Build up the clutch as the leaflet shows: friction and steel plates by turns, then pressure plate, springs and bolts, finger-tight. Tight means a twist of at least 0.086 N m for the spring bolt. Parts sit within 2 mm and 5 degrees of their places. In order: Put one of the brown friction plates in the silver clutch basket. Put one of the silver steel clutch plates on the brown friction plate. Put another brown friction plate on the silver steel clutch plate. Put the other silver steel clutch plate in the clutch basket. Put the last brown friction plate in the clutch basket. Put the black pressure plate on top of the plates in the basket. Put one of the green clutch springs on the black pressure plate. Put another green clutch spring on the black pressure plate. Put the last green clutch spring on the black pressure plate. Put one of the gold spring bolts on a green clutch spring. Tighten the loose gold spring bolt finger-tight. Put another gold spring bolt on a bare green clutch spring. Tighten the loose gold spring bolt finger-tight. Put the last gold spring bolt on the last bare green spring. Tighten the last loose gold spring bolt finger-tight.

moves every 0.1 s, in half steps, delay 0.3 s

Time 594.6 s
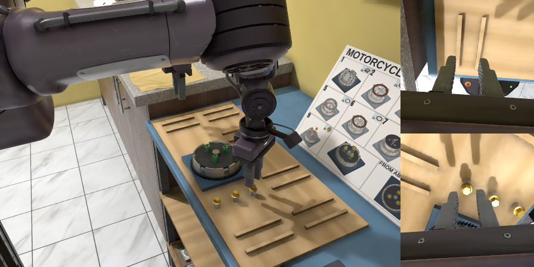C534 R527635397500600500442500419024e511525336 L481619480500600499541499409030e416519502

hold
R501498496 L499500496
hold
hold
hold
R499506497
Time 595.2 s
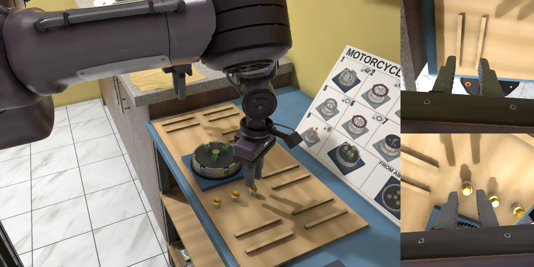C534 R528634397500600500442500419024e511525336 L481619479500600500541500409030e416519501

R499514497
R499518497
R498516499
R498510499
R498506499
hold
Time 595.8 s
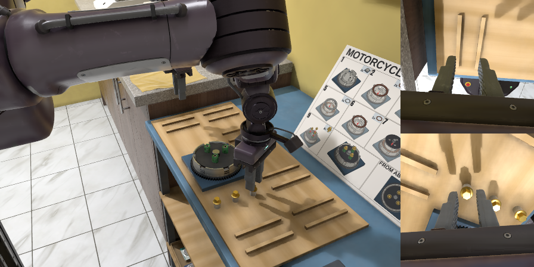C534 R528637397500600500442500419024e511527336 L481619479500600500541500409030e416519501

R499500497
hold
hold
R499498497500500500476
hold
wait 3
